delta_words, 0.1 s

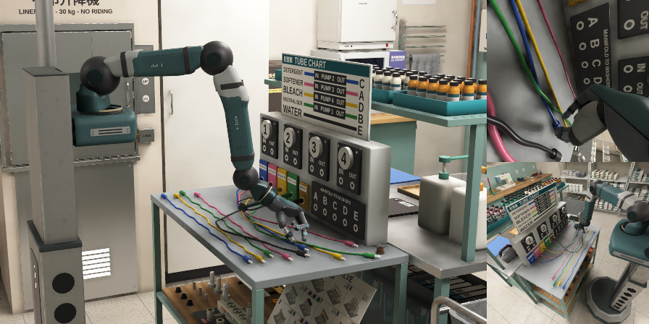R 161 675 1959, 32 81 -49, 84 0 54, 11, tips 15 28 124, 15 65 125, 6 43 74. Camera 707, 0 22 98, 100 0 0

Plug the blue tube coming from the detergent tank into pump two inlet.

R right 3 down 14 near 8 tipnear 1 open 1t500500500i500500500m500500500
